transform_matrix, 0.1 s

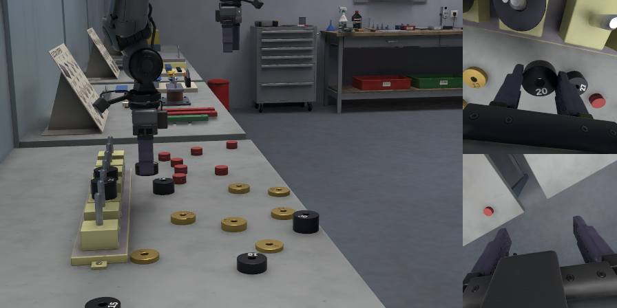R 348 -535 272, 0 0 -100, 0 -100 0, 94. L 375 224 83, 0 0 -100, 34 -94 0, 47. Base. Camera -71 1508 415, 20 -95 -22, -98 -20 -1
right matrix: 1.000 0.000 0.000 0.348 0.000 -1.000 0.000 -0.535 0.000 0.000 -1.000 0.272; gripper: 0.094
left matrix: 0.942 0.335 0.003 0.375 0.335 -0.942 0.001 0.224 0.003 0.000 -1.000 0.083; gripper: 0.047
base: 0.000 0.000 0.000

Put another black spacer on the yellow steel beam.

left matrix: 0.942 0.335 0.000 0.406 0.335 -0.942 0.002 0.197 0.001 -0.002 -1.000 0.108; gripper: 0.037
